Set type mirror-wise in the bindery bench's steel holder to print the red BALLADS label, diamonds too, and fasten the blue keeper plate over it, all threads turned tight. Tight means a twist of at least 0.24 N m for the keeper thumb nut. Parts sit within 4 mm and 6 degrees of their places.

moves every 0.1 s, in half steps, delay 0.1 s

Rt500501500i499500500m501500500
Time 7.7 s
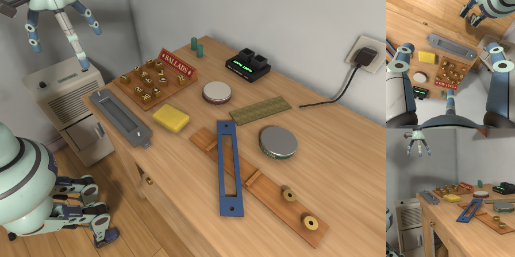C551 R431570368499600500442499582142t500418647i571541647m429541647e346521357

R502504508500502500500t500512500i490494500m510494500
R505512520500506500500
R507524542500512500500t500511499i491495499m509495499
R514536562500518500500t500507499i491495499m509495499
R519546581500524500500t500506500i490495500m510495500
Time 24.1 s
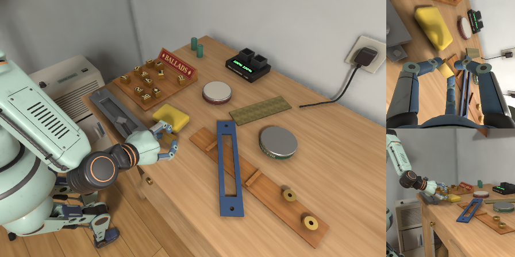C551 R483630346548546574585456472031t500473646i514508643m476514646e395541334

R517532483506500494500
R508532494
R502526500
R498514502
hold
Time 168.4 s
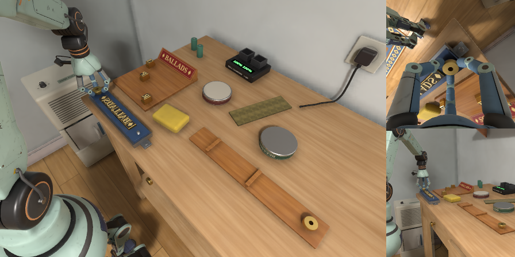C551 R409637407500600500562500579029t500477646i520511646m480511646e412530332

R502500500500610500500
R502500500500608500500
R502500500500610500500
R502500500502610500500
R502500500502610500500
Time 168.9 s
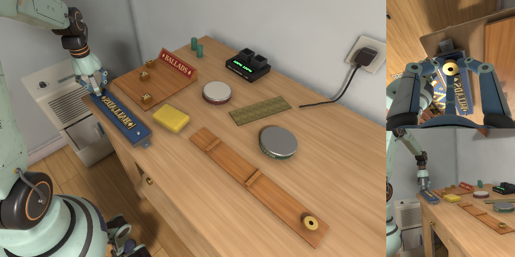C551 R409637407500600500599500487030t500477646i519511646m479511646e412530332

R502500498500608500500
R502500500500608500500
R502500500500606500500
R500500498500586500500
R500500500500562500500
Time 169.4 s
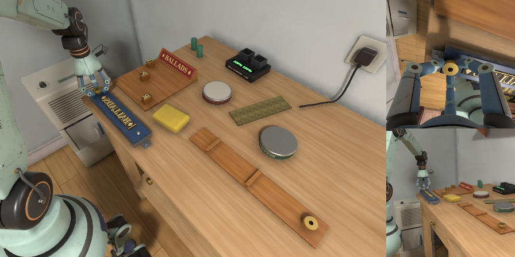C551 R410637407500600500543500409030t500478646i519512646m479511646e412530332

R500500500500534500500
Ri493497497
hold
R500500500500500500500
Rt500504498i495497498m506497498
Rt500501499i498499499m502499499
R500498500500492500500t500499500i501501500m499500500
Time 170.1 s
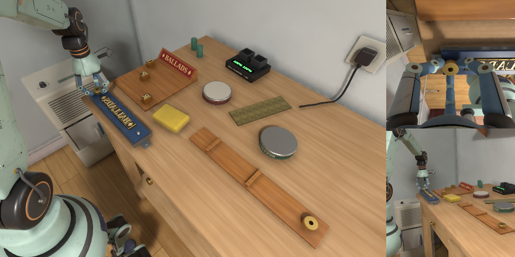C551 R410637407500600500522500402030t500478646i519512646m479511646e412530332

R500498500500462500500t500497500i503502500m497502500
R500498500500428500500t500497500i503502500m497502500
R500498498500406500500t500497500
R500498500500396500500t500497500m500501500
R500498500500392500500i502500500m500501500
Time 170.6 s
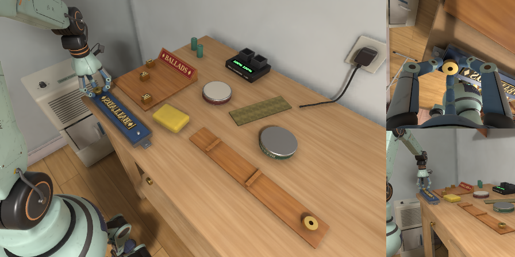C551 R410637407500600500572500430038t500474646i522514646m475513646e412529332

R500500500500392500500
R500500500500390500500i502500501
R500500500500390498500
R502500500500392498500t500499501
R500500500500390500500
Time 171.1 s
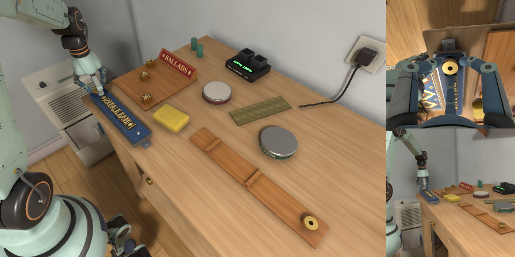C551 R410637407500600500597500526040t500472646i525514647m476514646e412529332

R500500500498390500500
R500500500498390500500
R500500500500392500500
R500500500500390500500
R500500500500392500500
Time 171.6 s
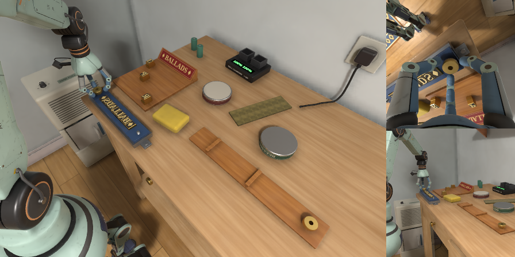C551 R410637407500600500527500596041t500471647i525514647m476514646e412529332

R500500500500390500500
R500500500500390498500
R500500500500390498500
R500500500500392500500
R500500500500392500500
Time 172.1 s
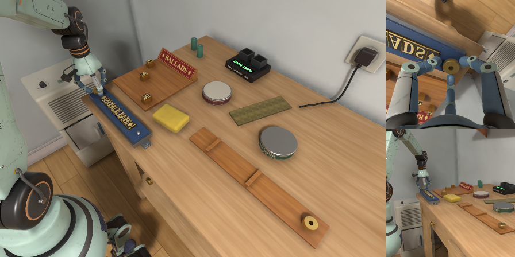C551 R410637407500600500430500572041t500471647i525514647m476514646e412529332

R500500500500392498500
R500500500500392498500
R500500500498390500500
R500500500498392500500
R500500500500392500500
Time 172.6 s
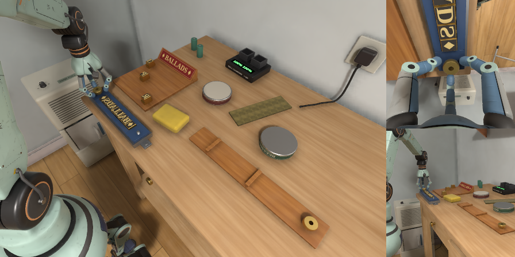C551 R410637407500600499403500477041t500471647i525514647m476514646e412530332

R500500500500390498500
R500500500500392498500
R500502500500396500500t500506500i495497500m504498501
R500502500500412500500m508495501
R500502500500438500500t500506500i495497500m505497501
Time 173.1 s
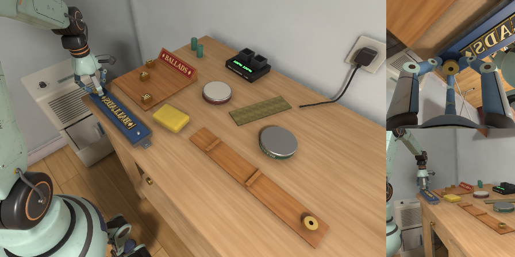C551 R410637407500600500467500406037t500474647i523513647m477513647e412530332

R500502500500468500500t500506500i495497500m501500500
Rt500502499i497499499m505499498
R500502500500498500500t500505498i493496497m509496496
Rt500507496i490494495m513494494
Rt500506497i492495496m511495496
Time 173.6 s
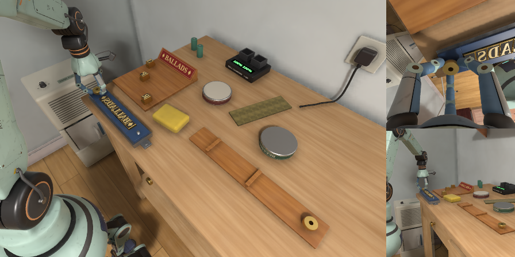C551 R410637407500600500488500401030t500478647i520512647m479511647e412530332

R502500500500506500500t500505498i494497497m509496497
R502500500500536500500
R500500500500570500500
R500500500500592500500i492496497
R502500500500602500500t500506497i491496496m510494496
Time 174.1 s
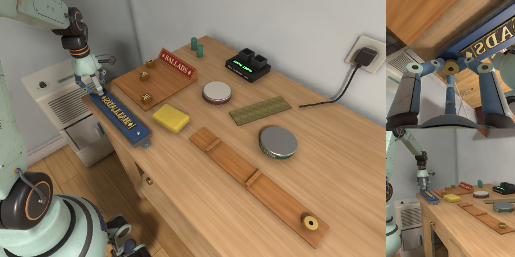C551 R410637407500600500454500411030t500478646i520511647m480511647e412530332

R502500500502606500500t500507497i490496496
R500500500502606500500m510493496
R500500500500606500500t500506498
R500500500500606502500
R500500500500606502500
